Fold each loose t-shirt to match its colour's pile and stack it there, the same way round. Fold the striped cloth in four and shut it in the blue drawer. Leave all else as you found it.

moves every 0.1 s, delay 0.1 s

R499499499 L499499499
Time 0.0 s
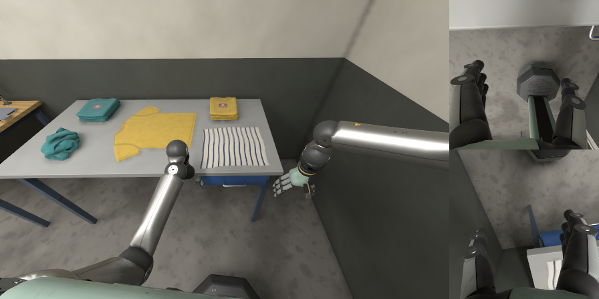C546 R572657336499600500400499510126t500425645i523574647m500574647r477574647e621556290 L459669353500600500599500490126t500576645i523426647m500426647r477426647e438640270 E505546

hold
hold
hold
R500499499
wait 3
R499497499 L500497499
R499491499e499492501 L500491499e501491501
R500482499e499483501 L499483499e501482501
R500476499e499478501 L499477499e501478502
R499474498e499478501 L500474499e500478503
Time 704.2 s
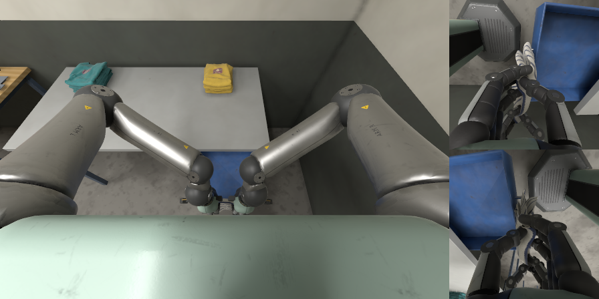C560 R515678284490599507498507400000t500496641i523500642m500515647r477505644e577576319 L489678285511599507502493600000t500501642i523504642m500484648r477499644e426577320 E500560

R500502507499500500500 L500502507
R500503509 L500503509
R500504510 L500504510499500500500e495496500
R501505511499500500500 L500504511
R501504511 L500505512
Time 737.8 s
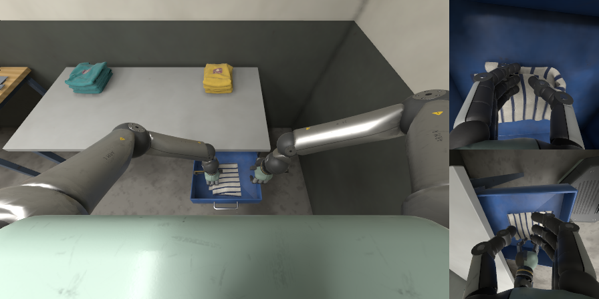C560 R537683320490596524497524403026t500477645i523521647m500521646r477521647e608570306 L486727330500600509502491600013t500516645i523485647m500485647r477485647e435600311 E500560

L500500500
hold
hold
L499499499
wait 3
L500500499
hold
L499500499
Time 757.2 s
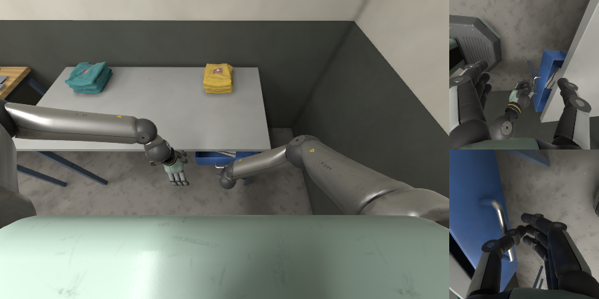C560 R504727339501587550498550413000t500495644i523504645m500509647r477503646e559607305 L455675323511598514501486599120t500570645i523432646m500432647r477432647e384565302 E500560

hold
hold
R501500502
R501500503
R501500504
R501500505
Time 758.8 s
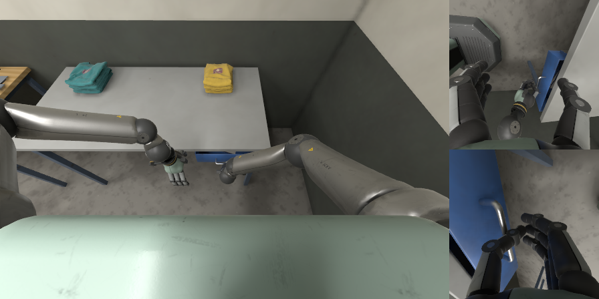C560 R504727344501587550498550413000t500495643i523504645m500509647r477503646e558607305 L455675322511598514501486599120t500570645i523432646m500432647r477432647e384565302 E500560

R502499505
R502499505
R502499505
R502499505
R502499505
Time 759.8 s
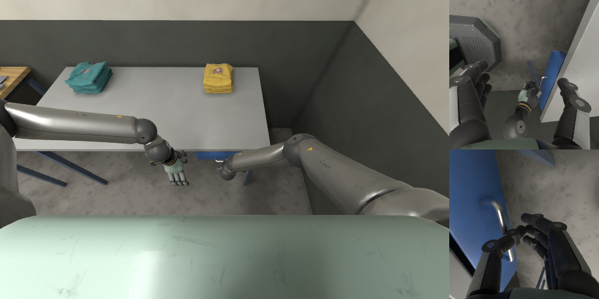C560 R504727348501587550498550413000t500495643i523504645m500509647r477503646e557606305 L455675322511598514501486599120t500570645i523432646m500432647r477432647e384565301 E500560

R502499505
R502500505
R502500505
R502499505
R502499505
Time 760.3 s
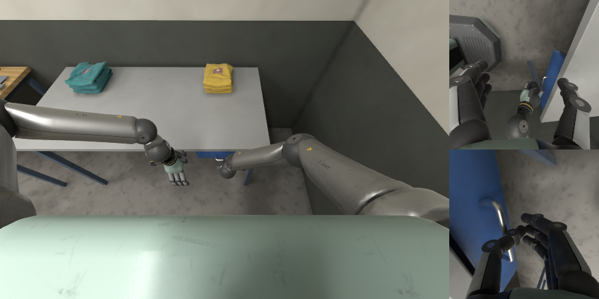C560 R504727350501587550498550414000t500495643i523504645m500509647r477503646e556606306 L455675322511598514501486599120t500570645i523432646m500432647r477432647e384565302 E500560

R502499506t500499500
R502500507
R502500508
R501500499
hold
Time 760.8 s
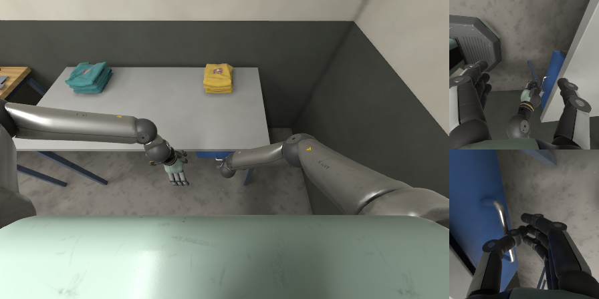C560 R504727352501586551498551414000t500497642i523504645m500510648r477503646e556607306 L455675323511598514501486599120t500570645i523432646m500432647r477432647e384565302 E500560

R501500500
hold
hold
hold
R502499494 Lt500502500i500497500m500498500r500497500
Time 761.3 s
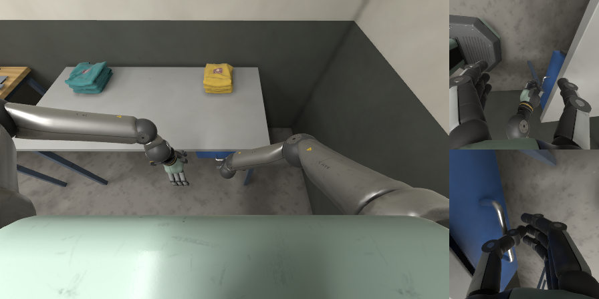C560 R504727350501586550498550414000t500495643i523504645m500509648r477503646e556607305 L455675322511598514501486599120t500570645i523432646m500432647r477432647e384565302 E500560

R502498487 Lt500506500i500494500m500494500r500494500
R502498482
R502496480
R503496479m500497499
R504495481499500500500t500501500
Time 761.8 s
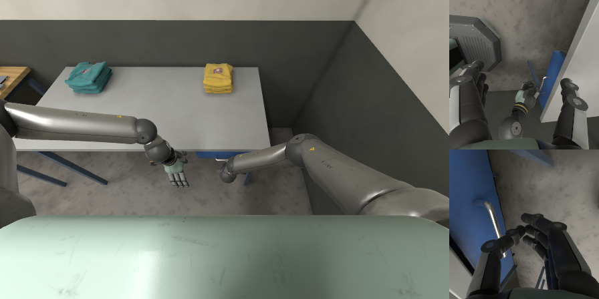C560 R505726343501587550498550413000t500494643i523504645m500509647r477503646e560606305 L455675322511598514501486599126t500576645i523426646m500426646r477426646e384565301 E500560

R505494481498500500500t500499500i500502501m500499499r500502500
R507492482498500501500t500497501i500503501r500504501
R509490482497500501500t500493501i500507501m500503499r500508501
R511488482496500501500t500497501i500503500m500500499r500504500
R513485481496500501500t500495501i500505500m500504500r500506500
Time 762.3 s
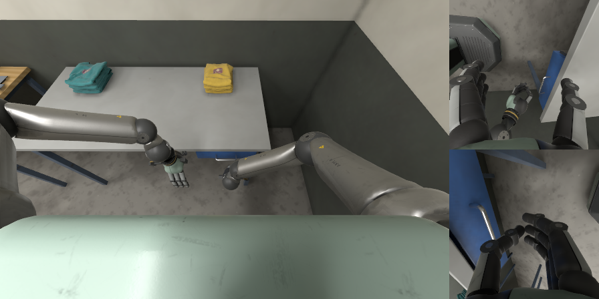C560 R508722333500589546498546411002t500490644i523509646m500509646r477508647e568604306 L455675322511598514501486599126t500576645i523426646m500426647r477426647e384565301 E500560

R515482482496500501500t500498500i500502500m500502500r500502500
R517480483495500501500t500495500i500505500m500505500r500505500
R518479483495499502500t500498500i500502500m500501500r500502500e525485504
R519478485496499502500t500495500i500504500m500504500r500504500e525483504
R519478485496500501500t500498500i500502500m500502500r500502500e525485501
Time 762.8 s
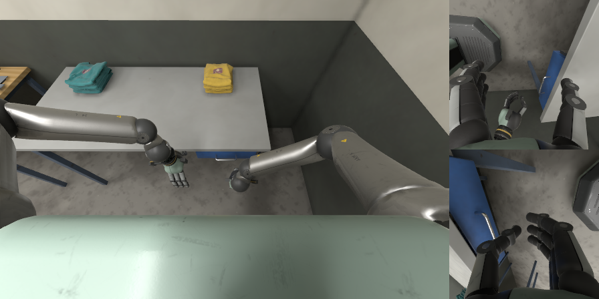C560 R517712323497592539498539408010t500486645i523513646m500513646r477513646e582597308 L455675322511598514501486599126t500576645i523426646m500426647r477426647e383565301 E500560

R519478487495500501500t500495500i500505500m500505500r500505500e525484500
R519479490495500501500t500498500i500502500m500502500r500502500
R518480490496500501500t500495500i500504500m500504500r500504500
R518480490496500501500t500498500i500502500m500502500r500502500
R518480491496500501500t500495500i500505500m500505500r500505500
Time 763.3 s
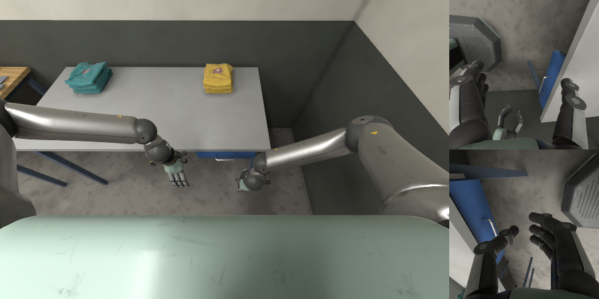C560 R527701316495595531497531405020t500481645i523518646m500518646r477518646e596588307 L455675322511598514501486599126t500576645i523426646m500426647r477426647e383565301 E500560

R518480492496499501500t500498500i500502500m500502500r500502500
R517481492497499501500t500495500i500504500m500504500r500504500
R517481493497500501500t500498500i500502500m500502500r500502500
R517481494497500501500t500495500i500505500m500505500r500505500
R516482494496500501500t500498500i500502500m500502500r500502500
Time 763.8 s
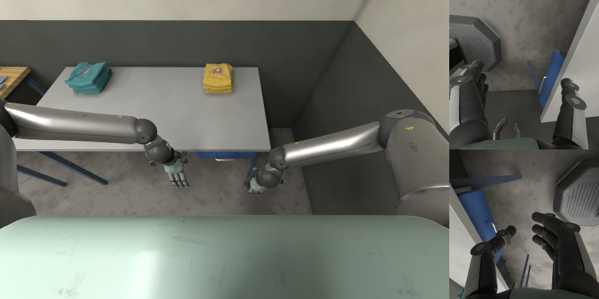C560 R536690313493597525497525403029t500476645i523522646m500522646r477522647e608580303 L455675322511598514501486599126t500576645i523426646m500426647r477426647e383565301 E500560

R515483495497500501500t500496500i500504500m500504500r500504500e517483494
R514484495497500501500t500498500i500501500m500501500r500501500e515483494
R514485496497500501500t500495500i500504500m500504500r500504500
R513486497498500501500t500498500i500501500m500502500r500501500
R512487497498500500500t500496500i500504500m500505500r500504500
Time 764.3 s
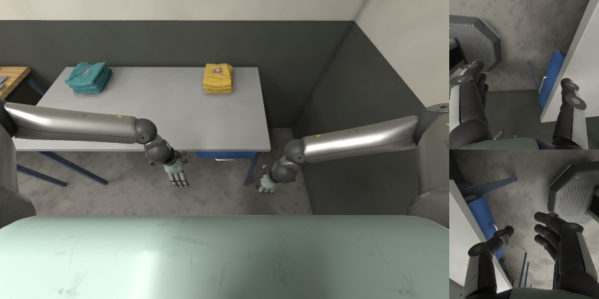C560 R544681310491598519497519402038t500471645i523527646m500527647r477527647e618571298 L455675322511598514501486599126t500576645i523426646m500426647r477426647e383565301 E500560

R510489498498500500500t500493500i500507500m500507500r500507500
R506493499t500490500i500510500m500509500r500510500
Rt500489500i500511500m500511500r500511500
Rt500488500i500512500m500511500r500512500
Rt500488500i500512500m500512500r500512500
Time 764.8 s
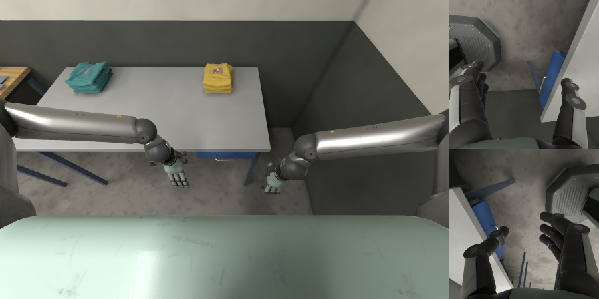C560 R548677310490598517497517402060t500461645i523538647m500538647r477538647e620569296 L455675322511598514501486599126t500576645i523426646m500426647r477426647e383565301 E500560

Rt500487500i500512500m500512500r500512500
Rt500487500i500511500m500512500r500511500
Rt500487500i500511500m500511500r500511500
Rt500486500i500511500m500511500r500511500
Rt500488500i500512500m500511500r500512500
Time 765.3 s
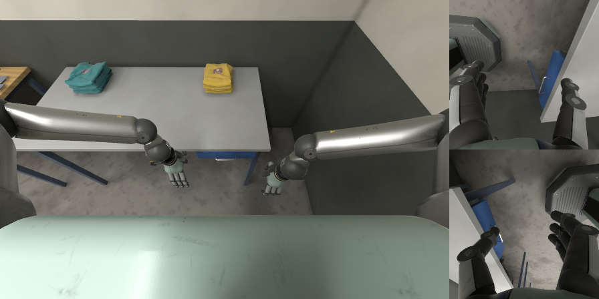C560 R548677310490598517497517402096t500443645i523556647m500556647r477556647e620569296 L455675322511598514501486599126t500576645i523426646m500426647r477426647e383565301 E500560

Rt500489500i500511500m500511500r500511500
Rt500490500i500511500m500511500r500509500
Rt500491500i500509500m500509500r500508500
Rt500495500i500505500
Rt500496500
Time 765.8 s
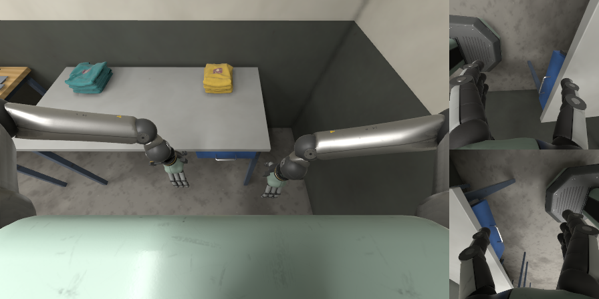C560 R548678310490598517497517402126t500427646i523574647m500574647r477573647e620569296 L455675322511598514501486599126t500576645i523426646m500426647r477426647e383565301 E500560

Rr500501500
hold
hold
Rt500501500
hold
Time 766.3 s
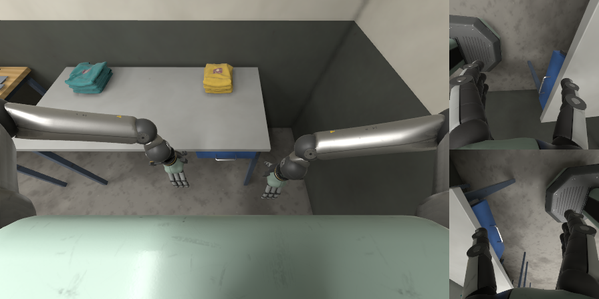C560 R548678310490598517497517402126t500424645i523574647m500574647r477574647e620569296 L455675322511598514501486599126t500576645i523426646m500426647r477426647e383565301 E500560

hold
hold
hold
hold
hold
